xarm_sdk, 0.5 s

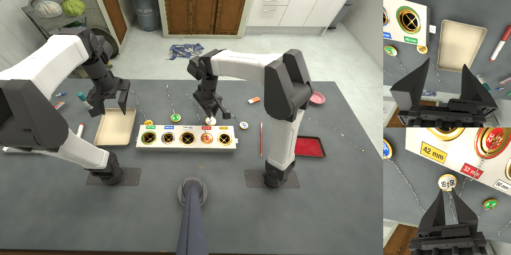R 313 -81 54, 1 0 -100, -57 82 -1, 22. L 259 295 143, 0 0 -100, 0 100 0, 75. Camera -92 1 629, 51 1 -86, 2 -100 0
right.set_servo_cartesian([313.1, -81.0, 54.2, -179.7, 0.4, -145.1])
right.set_gripper_position(249)
left.set_servo_cartesian([259.0, 295.2, 143.4, -179.9, -0.2, -179.9])
left.set_gripper_position(850)

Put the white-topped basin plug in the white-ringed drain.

right.set_servo_cartesian([310.9, -82.1, 36.3, -179.7, 0.5, -145.9])
left.set_servo_cartesian([259.0, 295.1, 143.3, -179.9, -0.3, -179.9])
